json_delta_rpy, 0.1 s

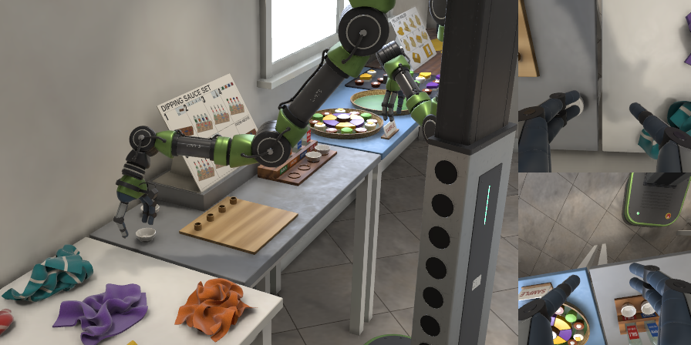R 388 -404 195, 0 0 -100, -17 98 0, 70, tips 0 -44 146, 12 43 146, -12 43 147. L 528 615 94, 0 -3 -100, -17 99 -3, 70, tips 0 44 145, 12 -43 146, -12 -42 146. Base. Camera -872 1545 968, 65 -65 -40, -71 -70 -1

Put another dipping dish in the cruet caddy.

{"right": {"position": {"x": -0.5, "y": -0.1, "z": 0.1}}, "left": {"position": {"x": -0.4, "y": -0.1, "z": 0.3}}, "base": {"forward": 2.6, "left": -7.2, "turn_left": -1.6}}
